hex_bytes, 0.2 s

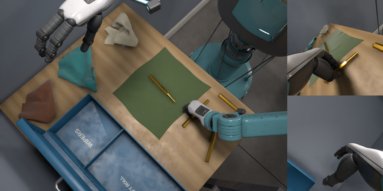R -149 435 228, -47 74 -48, -52 -67 -53, 80, tips 15 -1 124, 21 94 125, 4 95 125. L 202 908 200, 2 100 -2, 71 -3 -71, 11, tips 15 -34 123, 21 -60 125, 4 -61 125. Base. Camera 1773, 1 96 29, 100 -1 0

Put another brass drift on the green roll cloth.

8008008008008008002948008008008008008008008008008018047C2800800800FFF800800800800800800800800800800800800
